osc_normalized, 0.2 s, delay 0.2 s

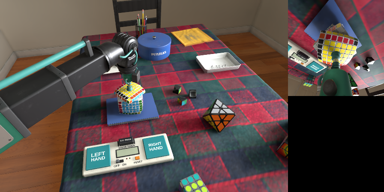R 484 -542 861, 0 0 -100, 90 -44 0, 0. Camera -63 -513 1336, 72 -11 -68, -18 -98 -3

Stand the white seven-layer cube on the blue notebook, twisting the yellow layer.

[0.006, -0.008, 0.190, -0.064, -0.047, 0.000, -1.00]
